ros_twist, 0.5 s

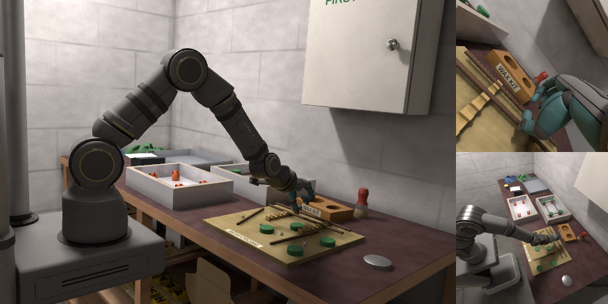R 617 -100 875, 38 -7 -92, 93 0 38, 9, tips 14 24 91, 15 55 92, 5 36 62. Camera -231 -779 1199, 63 76 -17, 78 -63 6

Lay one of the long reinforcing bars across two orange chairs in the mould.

twist: {linear: {x: 0.000, y: 0.001, z: -0.056}, angular: {x: 0.00, y: 0.00, z: 0.00}}
gripper: {position: 0.009}
thumb: {thumb_x: 0.000, thumb_y: 0.000, thumb_z: 0.000}
index: {index_x: 0.000, index_y: 0.000, index_z: 0.000}
middle: {middle_x: 0.000, middle_y: 0.000, middle_z: 0.000}
